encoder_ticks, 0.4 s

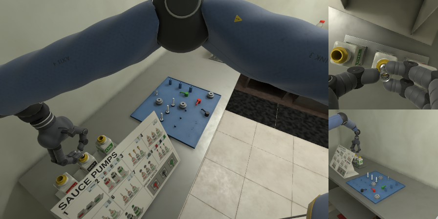R joints 105 -8 -130 52 -75 45 43, 906 89 169, -20 -6 -98, -22 98 -1, 6, tips 0 -16 159, 15 13 160, -15 11 160. Torso joints 725. Base. Camera 479 161 729, 35 -58 -74, -85 -52 1
3246,1958,565,2640,1195,2564,2538,6,0,-16,159,15,13,160,-15,11,160,725,0,0,2048

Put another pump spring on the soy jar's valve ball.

3239,1957,564,2636,1199,2560,2539,4,0,-16,158,15,12,160,-15,10,160,725,0,0,2048
